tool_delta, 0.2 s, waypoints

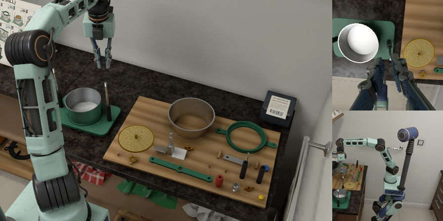R -199 900 1134, 0 100 -1, 100 0 -2, 16. Base. Camera 2013, 2 71 71, 100 -2 0

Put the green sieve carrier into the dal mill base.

R476593539500500490500 B500500500
